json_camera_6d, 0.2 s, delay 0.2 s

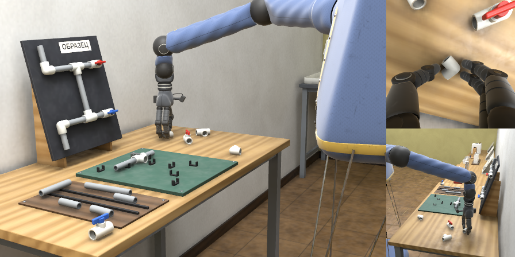R -114 13 2212, 2 98 21, -21 21 -96, 47, tips 0 -35 176, 15 34 178, -15 34 178. Base. Camera 514, -1 -98 -22
{"arm": {"position": [-0.114, 0.013, 2.212], "rotation": [0.978, 0.027, -0.207, -0.208, 0.209, -0.955], "gripper": 0.047, "thumb": [0.000, -0.035, 0.176], "index": [0.015, 0.034, 0.178], "middle": [-0.015, 0.034, 0.178]}, "base": [0.000, 0.000, 0.000]}

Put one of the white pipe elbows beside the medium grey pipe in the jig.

{"arm": {"position": [-0.113, 0.018, 2.212], "rotation": [0.978, 0.029, -0.207, -0.208, 0.209, -0.955], "gripper": 0.024, "thumb": [0.000, -0.024, 0.176], "index": [0.015, 0.022, 0.178], "middle": [-0.015, 0.023, 0.178]}, "base": [0.000, 0.000, 0.000]}
